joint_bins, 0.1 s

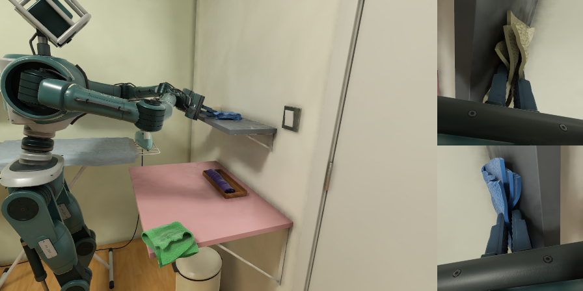R joints 77 20 -78 91 10 -72 -15, 668 -49 342, 95 0 -31, -31 -1 -95, 8. L joints 80 31 -78 95 19 -68 -18, 669 117 347, 93 0 -37, 37 0 93, 11. Torso joints 477. Base. Camera 220 -1094 490, 41 88 -26, 91 -40 7

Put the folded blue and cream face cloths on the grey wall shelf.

129 128 128 128 128 128 128 41 128 128 128 127 128 129 128 59 128 128 128 128
